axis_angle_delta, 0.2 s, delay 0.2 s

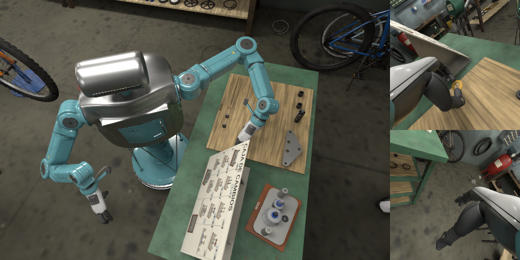R 425 -226 17, -10 0 -100, 100 0 -10, 96, tips 15 -12 123, 21 106 124, 4 106 125. L 314 408 63, -15 -15 -98, -69 72 0, 11, tips 17 -28 107, 18 -65 108, 7 -44 65. Base. Camera 741 138 1026, -49 8 -87, 26 96 -6

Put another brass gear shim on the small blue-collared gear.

right position: 0.0 0.0 0.0; rotation: 0.50 -0.84 0.19 0.1
left position: 6.2 3.4 3.3; rotation: 0.01 0.02 1.00 17.5; gripper: 0.0; thumb: 0.0 -0.3 -0.2; index: 0.0 0.5 -0.2; middle: 0.0 0.0 0.0
base: 0.0 0.0 0.0
